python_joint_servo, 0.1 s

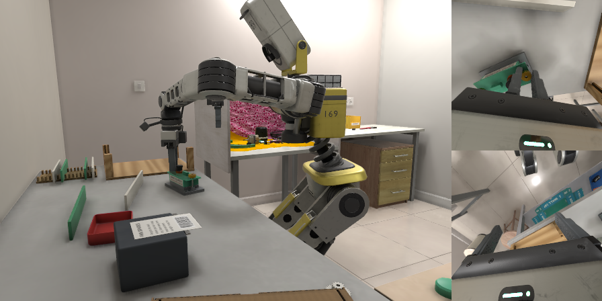R joints 99 52 -75 129 -71 103 -99, 309 -171 915, 0 0 -100, 0 100 0, 110. L joints 102 34 -106 99 -81 80 59, 452 133 805, 0 0 -100, -4 -100 0, 20. Torso joints 260. Base. Camera 284 1124 1022, 0 -99 -17, -100 1 -2
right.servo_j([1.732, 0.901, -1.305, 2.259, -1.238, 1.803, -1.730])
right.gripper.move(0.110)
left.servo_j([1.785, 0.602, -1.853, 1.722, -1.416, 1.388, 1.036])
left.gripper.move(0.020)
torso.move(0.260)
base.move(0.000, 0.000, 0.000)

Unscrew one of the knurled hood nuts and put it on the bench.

right.servo_j([1.732, 0.900, -1.306, 2.258, -1.238, 1.804, -1.730])
left.servo_j([1.784, 0.604, -1.855, 1.721, -1.418, 1.385, 1.052])
left.gripper.move(0.000)
